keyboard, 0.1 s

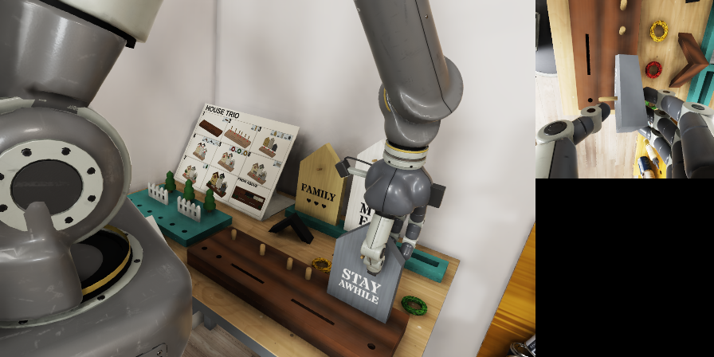R 226 322 491, 7 99 11, 60 -13 79, 43, tips 0 -34 176, 30 32 178, 0 32 178, -30 32 178. Base. Camera 492, 3 38 93, 100 -8 0

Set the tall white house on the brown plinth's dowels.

> r5
